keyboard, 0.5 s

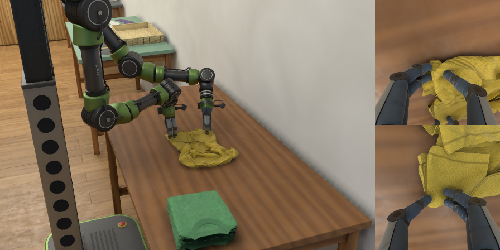R -97 857 1708, 6 100 -7, 31 -8 -95, 22, tips 0 -20 145, 12 19 146, -12 19 147. L 67 856 1736, 0 100 -8, -3 -8 -100, 22, tips 0 20 146, 12 -19 147, -12 -19 147. Base. Camera 876, -1 43 90, 100 3 0

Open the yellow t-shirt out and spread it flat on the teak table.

R> d2 f1 s8 i2 j1 x16 thumb 0 8 0 index 0 -9 0 middle 0 -9 0 L> f1 s8 i2 x17 thumb 0 -9 0 index 0 10 0 middle 0 10 0
